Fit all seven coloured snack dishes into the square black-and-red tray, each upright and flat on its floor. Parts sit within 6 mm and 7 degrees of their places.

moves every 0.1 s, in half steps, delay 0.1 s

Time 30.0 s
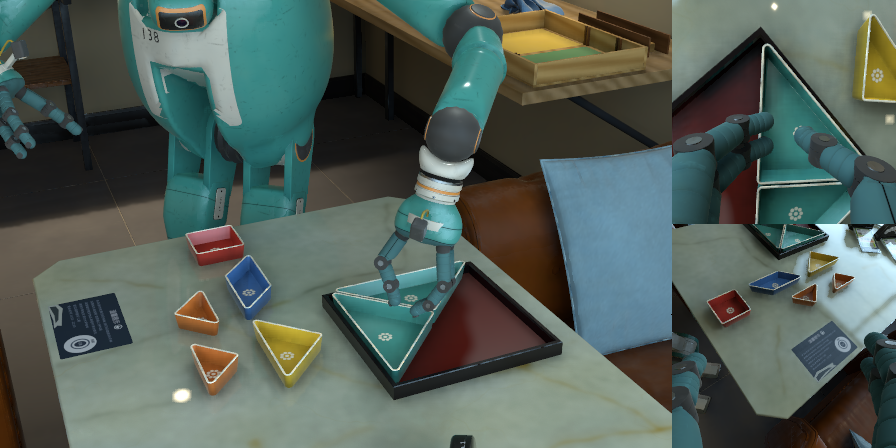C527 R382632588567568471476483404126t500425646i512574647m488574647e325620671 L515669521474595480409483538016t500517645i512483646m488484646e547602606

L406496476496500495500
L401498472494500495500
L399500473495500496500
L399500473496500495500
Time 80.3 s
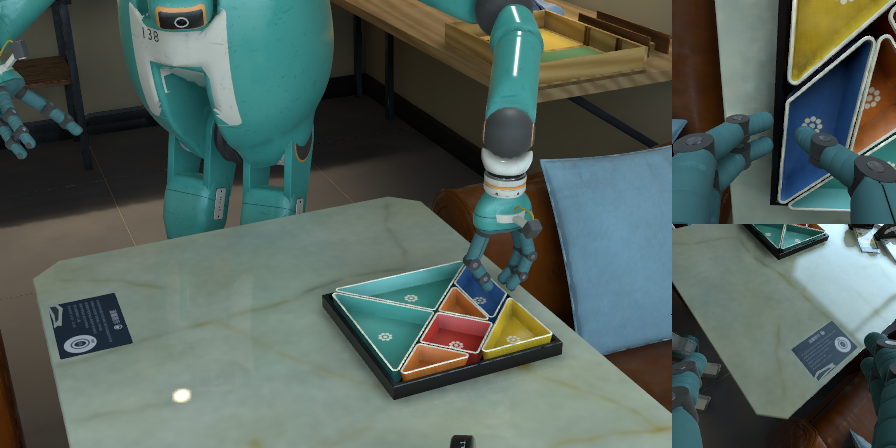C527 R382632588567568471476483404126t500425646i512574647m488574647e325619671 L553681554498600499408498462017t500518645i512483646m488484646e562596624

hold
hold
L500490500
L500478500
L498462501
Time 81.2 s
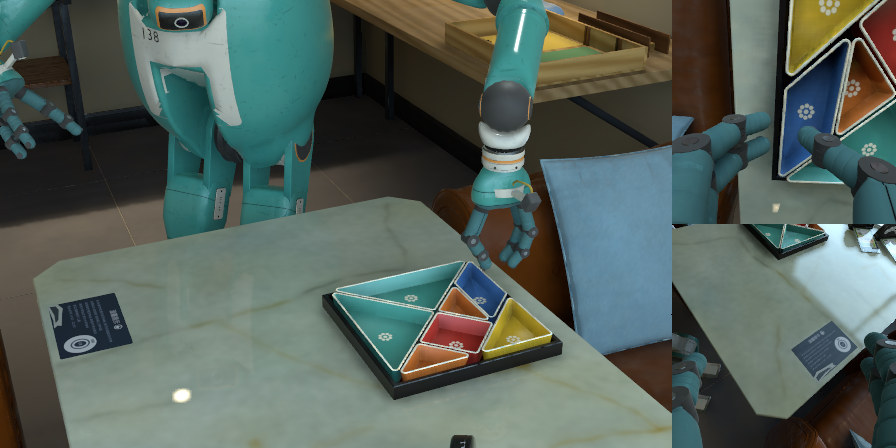C527 R382632588567568471476483404126t500425646i512574647m488574647e325620671 L552670555500600496408498462027t500523645i512478647m488479646e566588628

L481428532480500487500t500527500i500473500m500473500
L478436534479500486500t500525500i500472500m500472500
L478446534479500486500t500527500i500477500m500477500
L483460530483500488500i500483500m500482500
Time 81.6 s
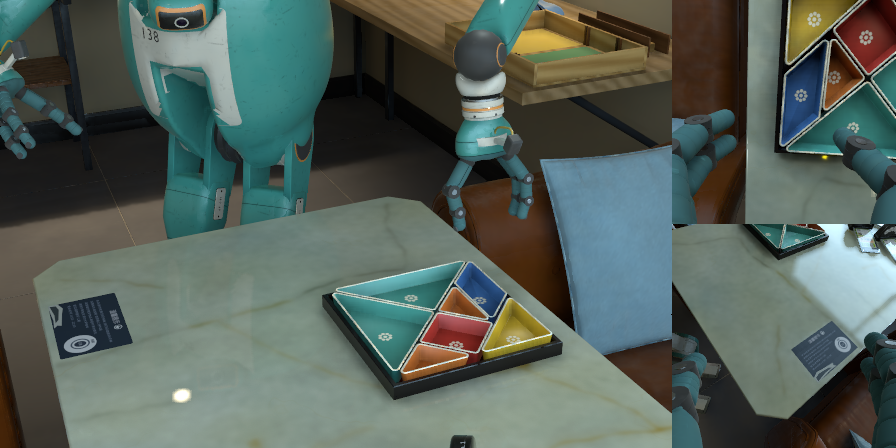C527 R382632588567568471476483404126t500425646i512574647m488574647e325620671 L548655561509598482408501462090t500554646i512447647m488447647e571573637

L487472525486498491500i500487499m500487499
L490486517490500493500t500505499
L494496509495500496500
Lt500502500
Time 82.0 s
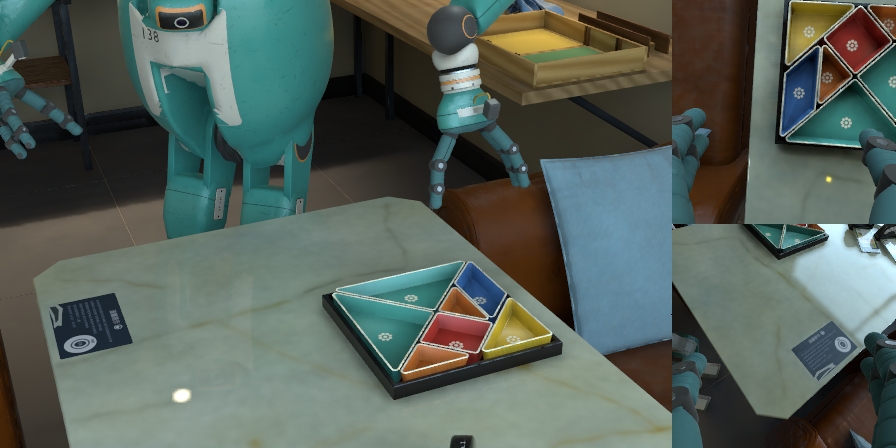C527 R382632588567568471476483404126t500425646i512574647m488574647e325620671 L545648567516594471408504461126t500573646i512427647m488427646e573572645

L500502500
hold
hold
hold
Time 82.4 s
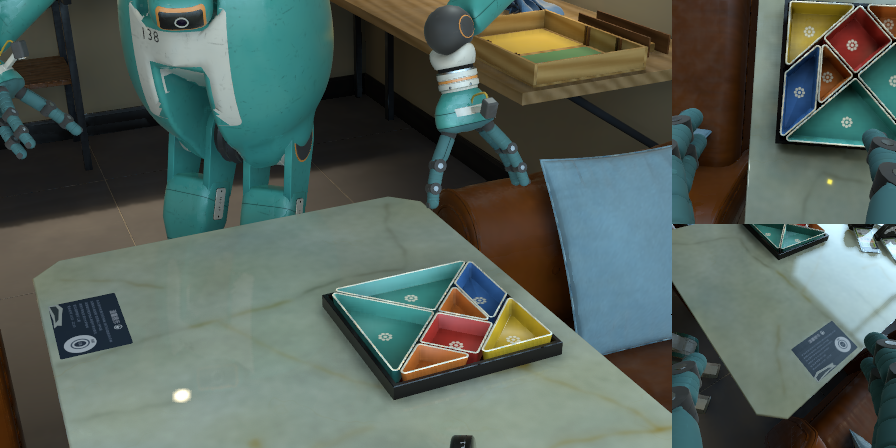C527 R382632588567568471476483404126t500425646i512574647m488574647e325620671 L545649567517594471408504461126t500576646i512426646m488426646e573572645

hold
L500500500499500498500
hold
hold
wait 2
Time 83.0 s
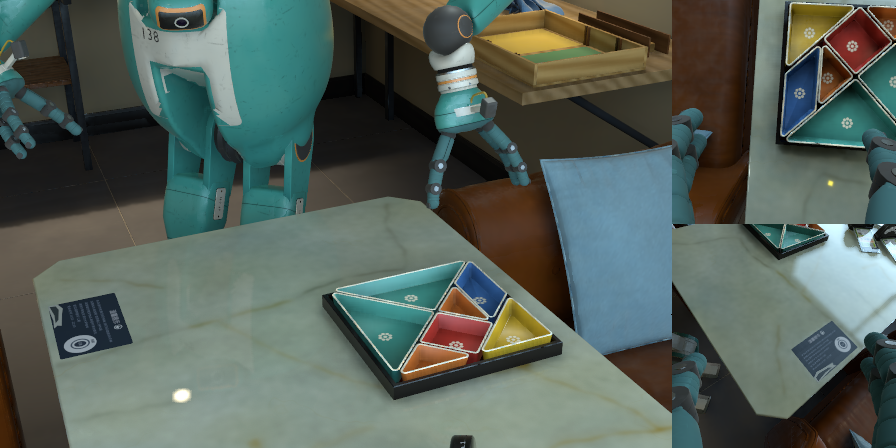C527 R382632588567568471476483404126t500425646i512574647m488574647e325619671 L545649567517594470408504461126t500576646i512426646m488426646e573572645

hold
hold
hold
hold
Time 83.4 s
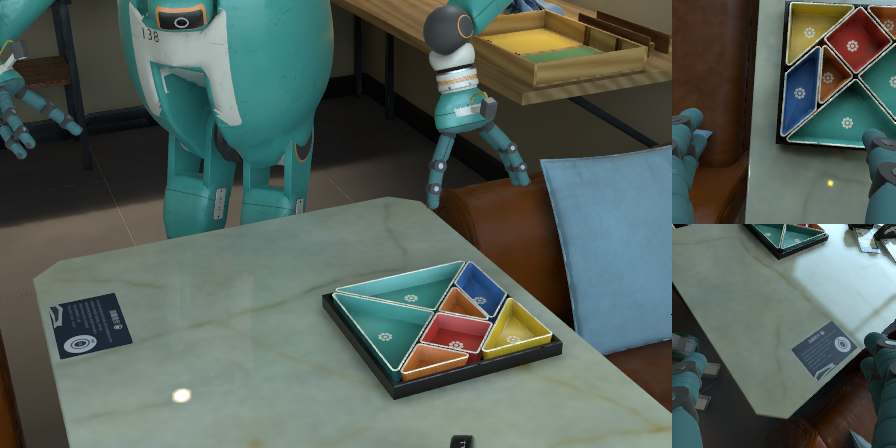C527 R382632588567568471476483404126t500425646i512574647m488574647e325619671 L545649567517594470408504461126t500576646i512426646m488426646e573572645

hold
hold
hold
hold
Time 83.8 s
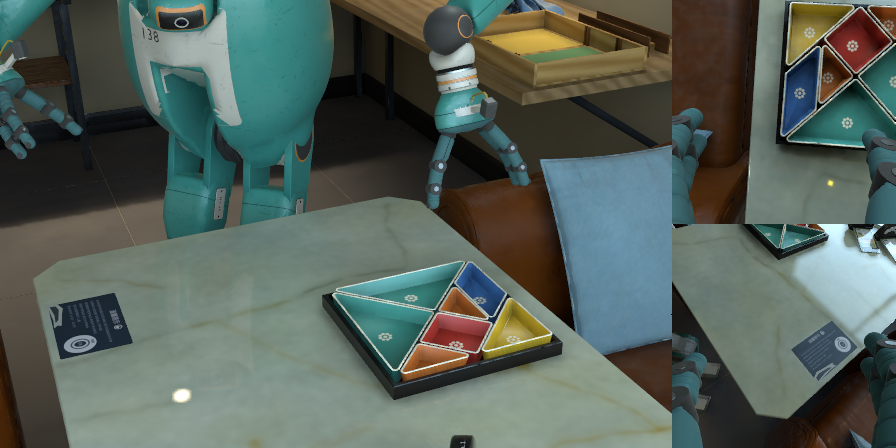C527 R382632588567568471476483404126t500425646i512574647m488574647e325620671 L545649567517594470408504461126t500576646i512426646m488426646e573572645

done
